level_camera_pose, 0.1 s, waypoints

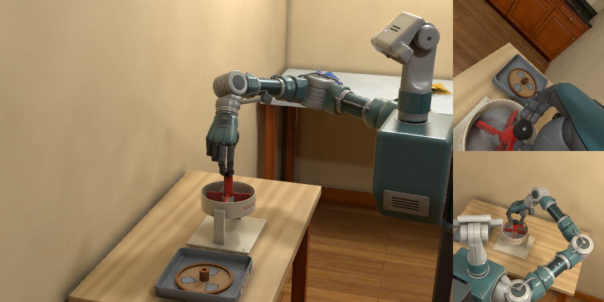R 8 635 1577, -1 100 -1, -17 -1 -99, 32, tips 15 24 124, 24 70 125, 6 70 125, -10 40 66, -21 40 59. Base. Camera 826, 0 35 94, 100 0 0
R502659644499600499483499401032t500500500i500500500m500500500r500500500l500500500 B500500500

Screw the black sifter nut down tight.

R502659644499600499513499401031t500501500i500499500m500499500l501500498 B500499500
